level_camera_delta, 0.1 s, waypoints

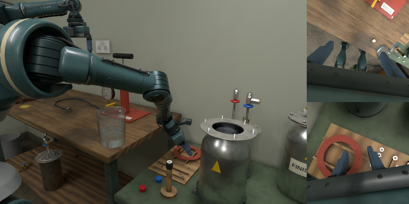R 169 500 856, 58 81 0, 2 -1 -100, 45. L -347 56 962, 0 100 0, 95 0 -32, 110. Base. Camera 1231, 0 29 96, 100 0 0

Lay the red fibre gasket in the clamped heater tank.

R505515505500500500494 L500500500 B500500500
